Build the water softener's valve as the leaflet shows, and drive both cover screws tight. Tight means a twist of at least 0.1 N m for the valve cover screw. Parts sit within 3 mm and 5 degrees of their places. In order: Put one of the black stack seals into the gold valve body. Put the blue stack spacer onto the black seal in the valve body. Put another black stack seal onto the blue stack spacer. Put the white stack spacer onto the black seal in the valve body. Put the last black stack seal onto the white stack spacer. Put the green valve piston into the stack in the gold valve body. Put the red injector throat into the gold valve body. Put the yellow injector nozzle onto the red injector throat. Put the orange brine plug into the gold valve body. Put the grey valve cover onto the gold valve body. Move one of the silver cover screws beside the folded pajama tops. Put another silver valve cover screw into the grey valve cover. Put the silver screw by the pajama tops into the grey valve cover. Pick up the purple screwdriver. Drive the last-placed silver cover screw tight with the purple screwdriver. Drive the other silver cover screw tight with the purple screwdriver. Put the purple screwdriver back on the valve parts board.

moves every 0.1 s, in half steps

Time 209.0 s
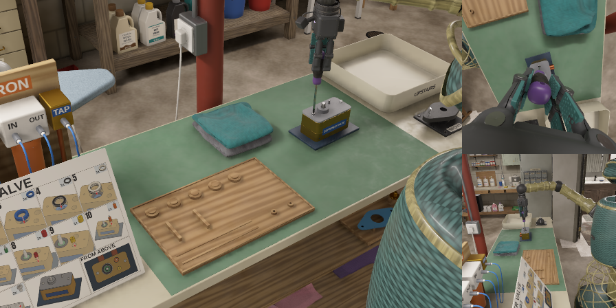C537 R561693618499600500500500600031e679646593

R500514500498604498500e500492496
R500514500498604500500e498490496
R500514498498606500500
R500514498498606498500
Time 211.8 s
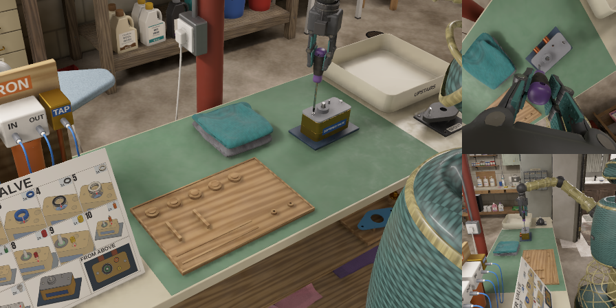C537 R561692618499600501592501461031e678634588

R500498500500394500500
R500496500498396500500
R498496500498396500500e501526512
R498496500500396500500
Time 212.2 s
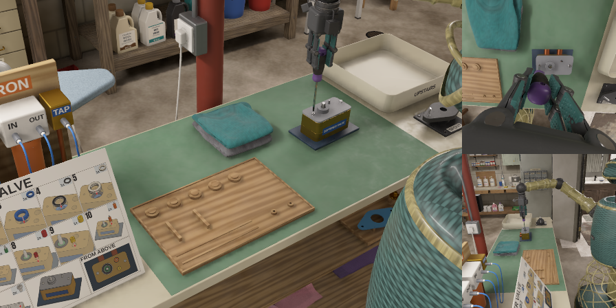C537 R561691618499600499589502546031e678639590

R500498500500396500500
R500496500500394500500
R500498500500394500500e497522510
R498498500500396500500
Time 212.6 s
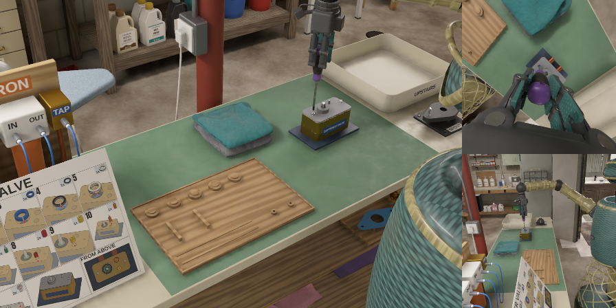C537 R561691618499600499531501595031e678644592

R500498500498394500500
R500496500500396498500
R498496500500396500500e495520510
R498496500500396500500
